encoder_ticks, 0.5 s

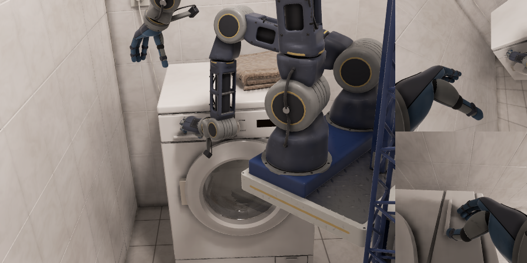R joints -15 71 8 109 29 -75 -50, 756 -28 759, 55 -51 -67, 83 42 37, 40, tips 13 13 104, 18 66 105, 3 66 105, -11 67 102. L joints 15 -3 -3 125 27 25 -40, 599 223 1124, 0 0 -100, -100 0 0, 81, tips 13 10 103, 18 -89 104, 3 -89 105, -11 -90 102. Torso joints 548. Camera -357 924 1500, 67 -59 -45, -68 -73 -7
1875,2854,2135,3285,2377,1198,1479,40,13,13,104,18,66,105,3,66,105,-11,67,102,2223,2011,2009,3470,2351,2335,1597,81,13,10,103,18,-89,104,3,-89,105,-11,-90,102,548

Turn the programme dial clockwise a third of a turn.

1805,2916,2112,3344,2440,986,1498,50,13,9,104,18,71,105,3,71,105,-10,71,102,2223,2011,2010,3470,2350,2335,1597,81,13,10,103,18,-89,104,3,-89,105,-11,-90,102,548
